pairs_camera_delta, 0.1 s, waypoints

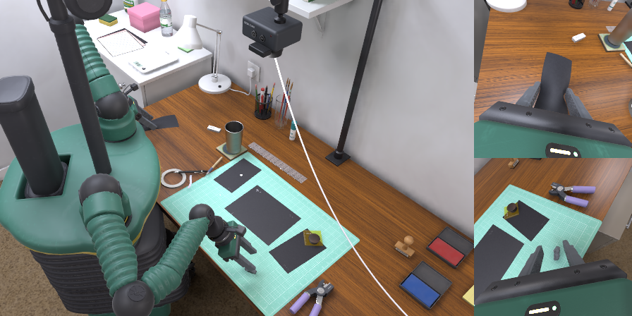R 46 322 1331, 56 60 57, -9 73 -68, 48. L -376 -157 1837, 56 43 71, 36 64 -68, 60. Base. Camera 1223, 2 -72 -69

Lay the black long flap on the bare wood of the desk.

R: position x=+2 y=+4 z=+2 rotation rx=-3.2 ry=+4.8 rz=+9.9 | L: position x=-1 y=+43 z=+19 rotation rx=-0.1 ry=-0.4 rz=+0.3 grip=-1 | base forward=+0 left=+1 turn_left=+0.0
